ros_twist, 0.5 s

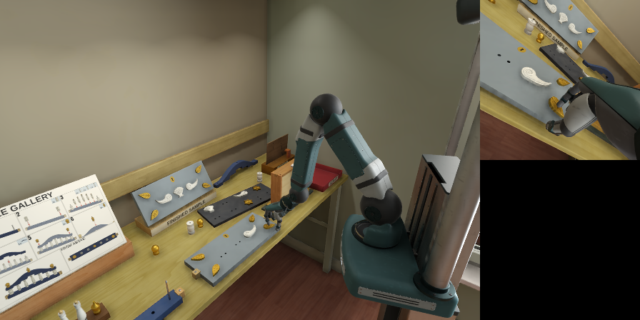R 429 -185 48, 3 3 -100, 85 -52 1, 21, tips 15 21 125, 15 72 125, 6 43 73. Base. Camera 226 802 833, 30 -86 -42, -95 -31 -4

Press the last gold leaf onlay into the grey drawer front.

twist: {linear: {x: 0.000, y: 0.000, z: -0.034}, angular: {x: 0.00, y: 0.00, z: 0.00}}
gripper: {position: 0.023}
thumb: {thumb_x: 0.000, thumb_y: 0.000, thumb_z: 0.000}
index: {index_x: -0.001, index_y: 0.004, index_z: 0.002}
middle: {middle_x: 0.000, middle_y: 0.002, middle_z: 0.001}
cmd_vel: {linear: {x: 0.000, y: 0.000}, angular: {z: 0.000}}
